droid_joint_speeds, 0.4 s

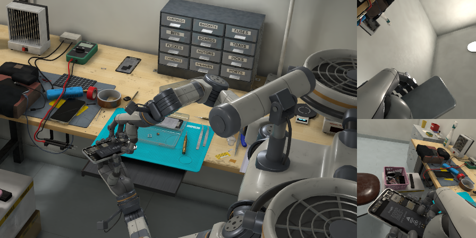R joints 94 43 -71 119 61 -101 108, 470 -106 918, 19 29 -94, 84 -55 0, 20, tips 18 22 108, 17 69 109, 6 45 63, -10 43 55, -22 42 51. L joints 50 -1 -89 57 -105 -77 -27, 495 -89 913, 5 3 100, -82 57 3, 65, tips 16 -7 124, 21 -87 125, 4 -87 125, -13 -87 121, -27 -83 109. Torso joints 392. Camera -4 1098 1894, 21 -80 -56, -96 -29 6

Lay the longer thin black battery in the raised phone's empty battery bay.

[0.00, 0.00, 0.00, 0.00, 0.00, 0.00, 0.00, 0.72, -0.001, -0.043, 0.010, -0.007, 0.043, 0.011, 0.000, 0.000, 0.000, 0.000, 0.000, 0.000, 0.000, 0.000, 0.000, 0.00, 0.00, 0.00, 0.00, 0.00, 0.00, 0.00, 0.48, 0.000, 0.000, 0.000, 0.000, 0.000, 0.000, 0.000, 0.000, 0.000, 0.000, 0.000, 0.000, 0.000, 0.000, 0.000, 0.000]
